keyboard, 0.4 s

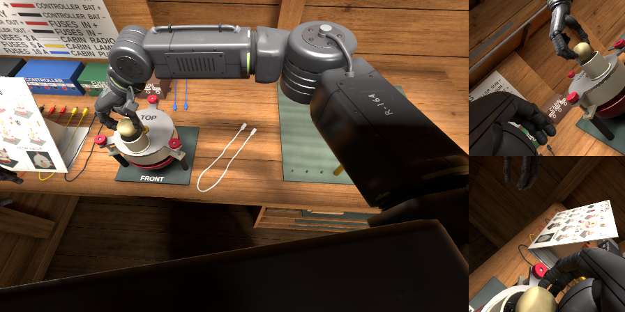R -263 390 312, 0 100 0, -100 0 4, 38, tips 13 14 105, 20 64 105, 5 64 105, -8 35 50, -18 34 45. L -476 413 153, 16 91 39, -33 42 -84, 32, tips 13 -17 105, 20 -62 105, 5 -61 105, -8 -34 56, -18 -33 50. Base. Camera 1444, 0 87 50, 100 0 0

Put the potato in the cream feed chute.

R> f18 x15 L> x1
